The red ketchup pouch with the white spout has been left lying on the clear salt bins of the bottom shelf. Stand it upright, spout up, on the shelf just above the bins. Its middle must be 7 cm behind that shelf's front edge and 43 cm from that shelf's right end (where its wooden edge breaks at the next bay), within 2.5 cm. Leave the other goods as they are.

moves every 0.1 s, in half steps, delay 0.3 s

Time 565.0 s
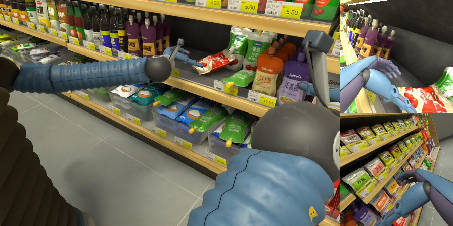C535 R575551336532526591594500467116t515473639i523611642m506611642r489611637e452567210 L520596481578533554554509416082t512525639i523428642m506428642r490419638e372579415

Lt500502499
hold
hold
Lt500502499
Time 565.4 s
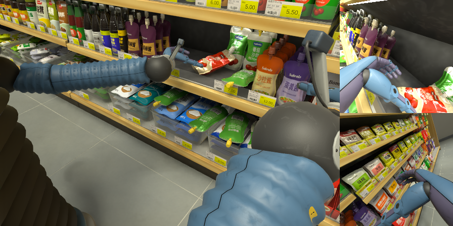C535 R575551336532526591594500467116t515473639i523611642m506611642r489611637e452567210 L520596481578533554554509416085t512528638i523428642m506428642r490419638e372579415

hold
hold
hold
Lt500501500
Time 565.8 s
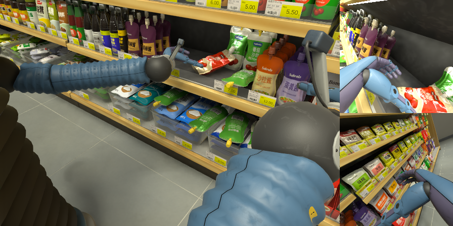C535 R575551336532526591594500467116t515473639i523611642m506611642r489611637e452567210 L520596481578533554554509416087t512530637i523428642m506428642r490419638e372579415

hold
Lt500500501
Lt500497501
Lt500494502
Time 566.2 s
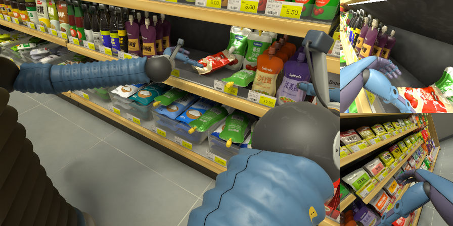C535 R575551336532526591594500467116t515473639i523611642m506611642r489611637e452567210 L520596481578533554554509416087t512530637i523428642m506428642r490419638e372579415

Lt500493502
Lt500499501
hold
Lt500502499
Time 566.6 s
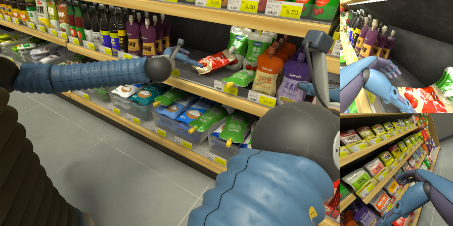C535 R575551336532526591594500467116t515473639i523611642m506611642r489611637e452567210 L520596481578533554554509416081t512524639i523428642m506428642r490419638e372579415

Lt501497501
Lt500498501
Lt500502499
Lt500502499
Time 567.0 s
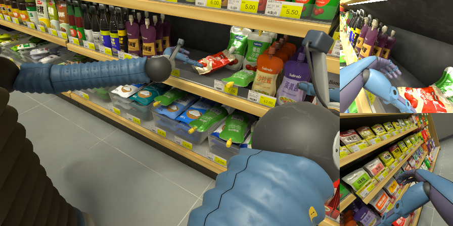C535 R575551336532526591594500467116t515473639i523611642m506611642r489611637e452567210 L520596481578533554554509416082t512525639i523428642m506428642r490419638e372579415

Lt500499500
Lt500502499
Lt500502499
Lt500502499
Lt500502499
L501496498499500502500t502486504i500487500m500486500r500495500
L501494498498502504500t503479504i500483500m500483500r500491500
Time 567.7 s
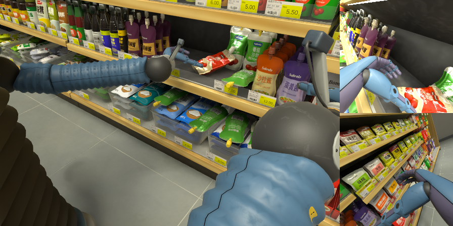C535 R575551336532526591594500467116t515473639i523611642m506611642r489611637e452567210 L520596481578533554554509416084t512527638i523428642m506428642r490419638e372579415

L503490499499504506500t503484503i500483500m500483500r500489500
L506490501498506508500t501496503i500487500m500488500r500489500
L509490500498506510500t500507500i500489500m500489500r500489500
L507490499497506512500t500510498i500491500m500491500r500491500e505494522
L507490499497508512500
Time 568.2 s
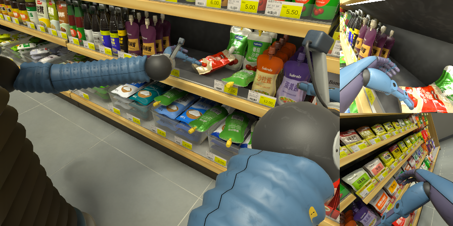C535 R575551336532526591594500467116t515473639i523611642m506611642r489611637e452567210 L521595480577536552552510415085t515510642i523410642m506410642r490409638e372579416

L512492499496508514500
L513492500495506515500t500500499
L515494500495504515500
L517496501496504518500
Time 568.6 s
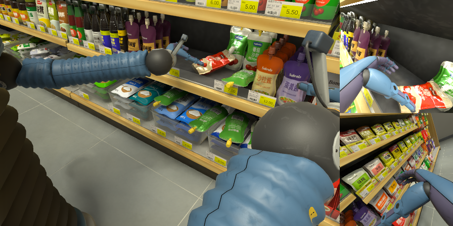C535 R575551336532526591594500467116t515473639i523611642m506611642r489611637e452567210 L523595480577544547547512412104t515518642i523399642m506399642r490398638e373578421

L519498502495504520500
L519498502494504522500
L522500501496504523500
L523500502496504523500
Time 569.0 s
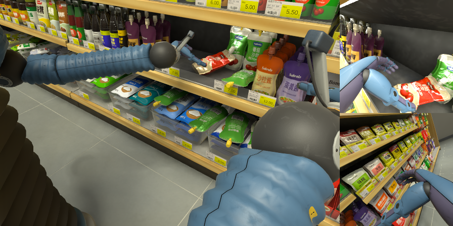C535 R575551336532526591594500467116t515473639i523611642m506611642r489611637e452567210 L527595480572555543542515410104t515518641i523399642m506399642r490398638e377577424

L523502502496502523500
L523502502496502523500
L523504502496502523500
L523506504496500523500
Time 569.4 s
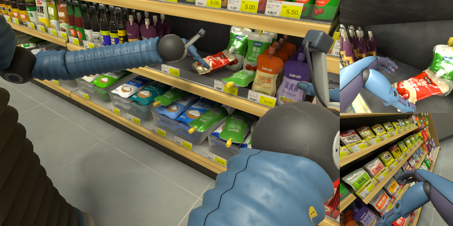C535 R575551336532526591594500467116t515473639i523611642m506611642r489611637e452567210 L531597481563567539537518409104t515518641i523399642m506399642r490398638e385575427

L523508502494500522500
L520508500495498520500
L517508501497498516500
L514508502496498514500
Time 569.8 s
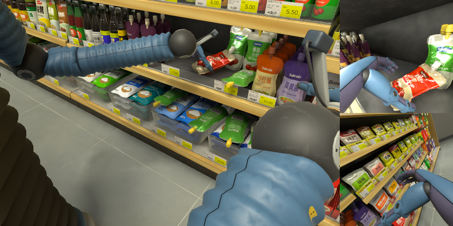C535 R575551336532526591594500467116t515473639i523611642m506611642r489611637e452567210 L535600481551578537533522408104t515518641i523399642m506399642r490398638e395574428

L510508502496498514500e531492505
L508508502497498512500e528494502
L506506501498498510500e526500487
L504506500497498507500
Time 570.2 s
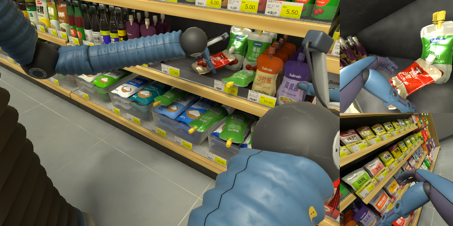C535 R575551336532526591594500467116t515473639i523611642m506611642r489611637e452567210 L538603482541585535532522408104t515518641i523399642m506399642r490398638e402573428

hold
Le506502492
hold
hold
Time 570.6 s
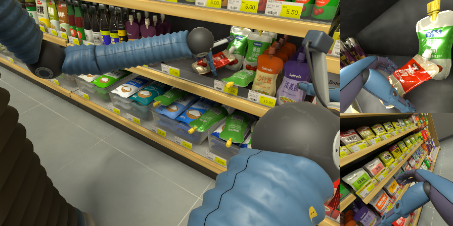C535 R575551336532526591594500467116t515473639i523611642m506611642r489611637e452567210 L540605482535588533532522408104t515518641i523399642m506399642r490398638e406573427

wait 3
Lt500495500i500503500m500503500r500502500
Lt500494503i500505500m500505500r500504500
Lt500495503i500505500m500505500
Lt500493500i500505500m500505500r500504500
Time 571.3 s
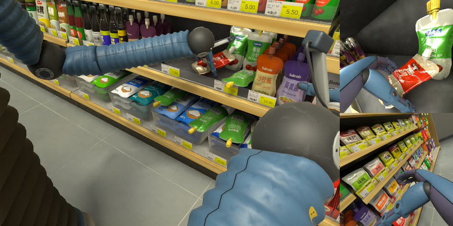C535 R575551336532526591594500467116t515473639i523611642m506611642r489611637e452567210 L539605482535588533532522408102t515517641i523399642m506400642r490399638e406573426

Lt500493498i500505500m500505500r500504500
Li500505500m500505500r500504500
Lt500500499i500505500m500505500r500504500
Li500505500m500505500r500504500
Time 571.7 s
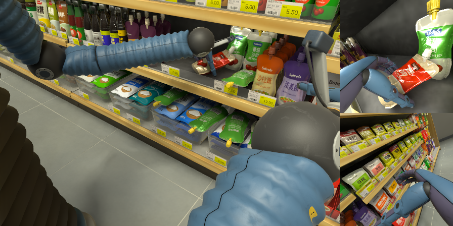C535 R575551336532526591594500467116t515473639i523611642m506611642r489611637e452567210 L539605482535588533532522408086t515507643i523407642m506407642r490404638e406573426

Lt500498498i500505500m500505500r500504500
Lt500495499i500505500m500505500r500505500
Li500505500m500505500r500505500
Lt500496500i500505500m500505500r500505500
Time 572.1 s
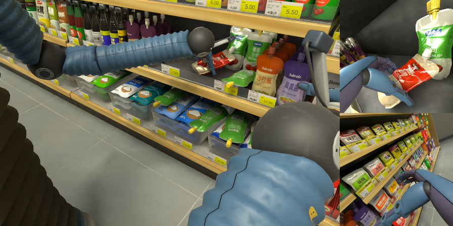C535 R575551336532526591594500467116t515473639i523611642m506611642r489611637e452567210 L539605482535588533532522408081t515509642i523413642m506413642r490409638e406573426

Li500505500m500505500r500505500
Lt501496501i500505500m500505500r500505500
Lt500495501i500505500m500505500r500505500
Li500505500m500505500r500505500
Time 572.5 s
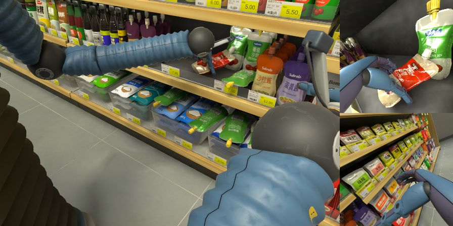C535 R575551336532526591594500467116t515473639i523611642m506611642r489611637e452567210 L539605482535588533531522408071t514505642i523419642m506419642r490415638e406573426

Lt500495501i500505500m500505500r500505499
Lt501500500i500505500m500505500r500506499
Li500506500m500506500
Li500506500m500506500r500505500
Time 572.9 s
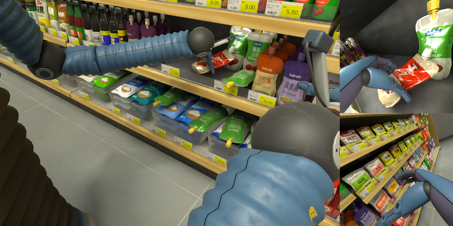C535 R575551336532526591594500467116t515473639i523611642m506611642r489611637e452567210 L539605482535588533531522408063t514502642i523424642m506425643r490421638e406573426

Li500506499m500506499r500505500
Lt500499500i500506499m500506499r500505500
Li500506499m500506499r500505500
Lt500499500m500506500r500505500
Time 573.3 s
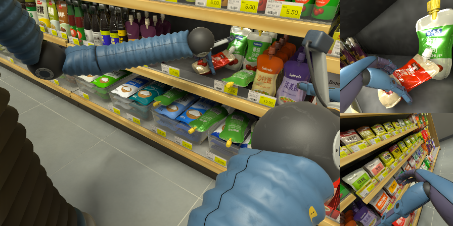C535 R575551336532526591594500467116t515473639i523611642m506611642r489611637e452567210 L539605482535588533531522408061t515505642i524428642m506430643r490425638e406573426

Li499505500m500506500r499506500
Lt500499500i499505500m500506499r499506499
Lt500499500i500506500m500507499r500506499
Lt501500500i500507499m500507499r500506499
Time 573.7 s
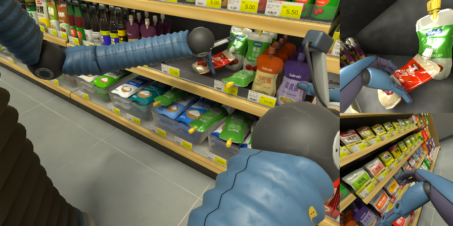C535 R575551336532526591594500467116t515473639i523611642m506611642r489611637e452567210 L539605482535588533531522408058t515505642i523431642m506434643r490428638e406573426

Li500507499r500506500
Lt500499500i500507499m500507499r500506500
Lt500499500i500507499m500507499r500506500
Li499502499m500507499r500507499
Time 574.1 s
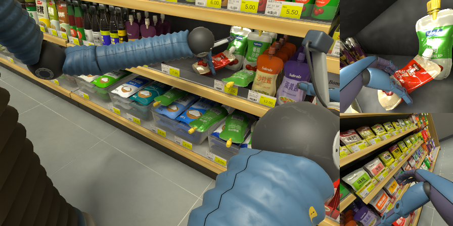C535 R575551336532526591594500467116t515473639i523611642m506611642r489611637e452567210 L539605482535588533531522408056t515508641i523435643m506439643r489433638e406573426

Lm500507499r500507499
Lm500507499r500507499
Lt500496501i500503499m500502498r500502499
Lt500491503i500506499m500503498r500503499
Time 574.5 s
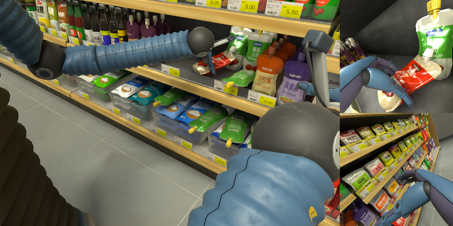C535 R575551336532526591594500467116t515473639i523611642m506611642r489611637e452567210 L539605482535588533531522408055t515509641i523436642m506443643r489437638e406573426

Lt500486504i499508498m500505497r500504498
Lt500484504i499509497r500504499
hold
hold
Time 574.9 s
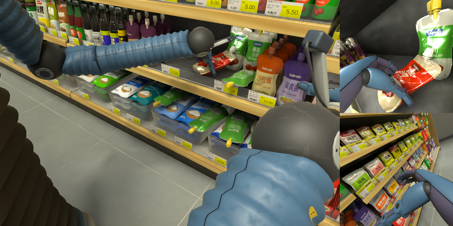C535 R575551336532526591594500467116t515473639i523611642m506611642r489611637e452567210 L539605482535588533531522408051t515507642i523439642m506444643r489438638e406573426

hold
Li499505499
hold
hold
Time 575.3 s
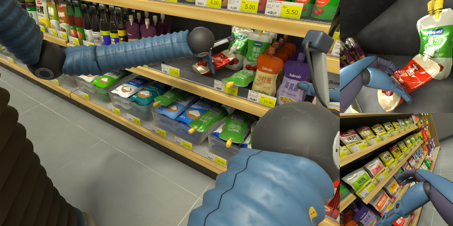C535 R575551336532526591594500467116t515473639i523611642m506611642r489611637e452567210 L539605482535588533531522408045t515502643i523440641m506445643r489438638e406573426

hold
hold
hold
hold
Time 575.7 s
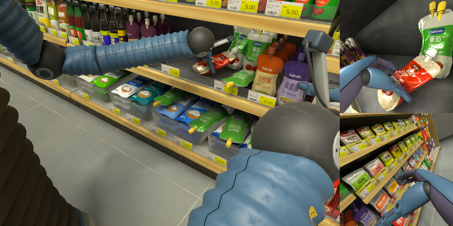C535 R575551336532526591594500467116t515473639i523611642m506611642r489611637e452567210 L539605482535588533531522408045t515502643i522440642m506445643r489438638e406573426

hold
hold
hold
hold
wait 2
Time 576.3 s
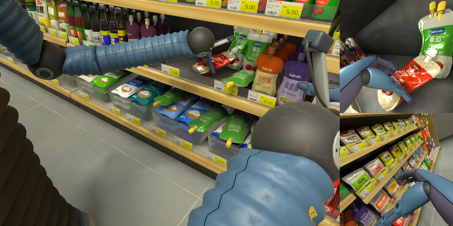C535 R575551336532526591594500467116t515473639i523611642m506611642r489611637e452567210 L539605482535588533531522408045t515502643i522440642m506445643r489438638e406573426

hold
hold
hold
hold
hold
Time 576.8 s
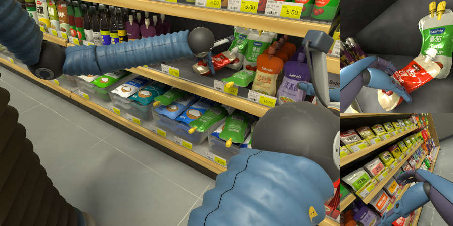C535 R575551336532526591594500467116t515473639i523611642m506611642r489611637e452567210 L539605482535588533531522408045t515502643i522440642m506445643r489438638e406573426

hold
hold
hold
hold
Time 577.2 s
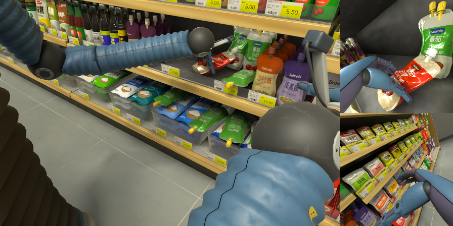C535 R575551336532526591594500467116t515473639i523611642m506611642r489611637e452567210 L539605482535588533531522408045t515502643i522440642m506445643r489438638e406573426

hold
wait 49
L498494499502500496500
L495490498502500490500
L490488498504500486500
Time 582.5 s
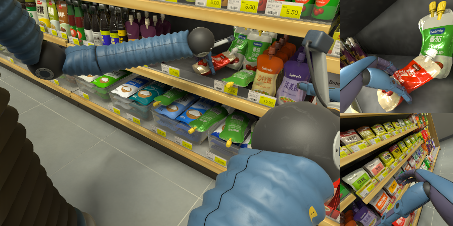C535 R575551336532526591594500467116t515473639i523611642m506611642r489611637e452567210 L539605482535588533531522408045t515502643i522440642m506445642r489438639e406573426

L490484498506500483500
L487484500505498480500
L484484501505496480500r501504498
L483482503506494478500
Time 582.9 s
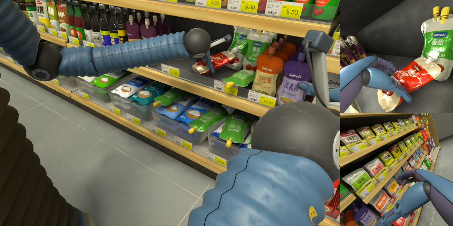C535 R575551336532526591594500467116t515473639i523611642m506611642r489611637e452567210 L538604482542583535533522408045t515502643i522440642m506446642r489438638e401574425

L482482505506492478500
L481480507506490477500r500503499
L481480507506490477500
L482482510508490477500
